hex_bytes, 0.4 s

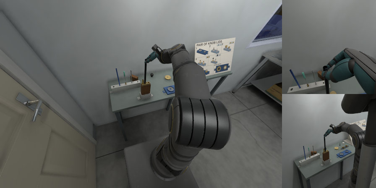R 31 342 533, -72 68 17, 23 0 97, 0, tips 13 31 104, 13 51 105, 5 34 56. Camera 1450, 0 77 64, 100 0 0

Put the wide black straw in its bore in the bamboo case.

7CB7FB821800800800FEB800800800800800800800800800
